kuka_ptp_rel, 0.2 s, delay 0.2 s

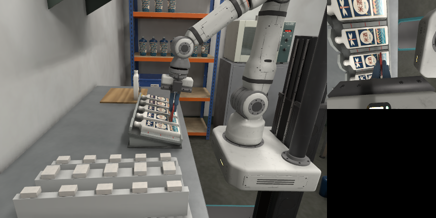R joints -9 -11 138 -1 47 99, 361 43 100, 10 0 -99, -99 -1 -10, 4. Torso joints 398. Base. Camera 405 809 383, -1 -94 -35, -100 0 2

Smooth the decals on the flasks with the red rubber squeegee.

PTP_REL {A1 -0.07, A2 -0.53, A3 0.59, A4 0.00, A5 -0.03, A6 0.07}
GRIP(0.2)
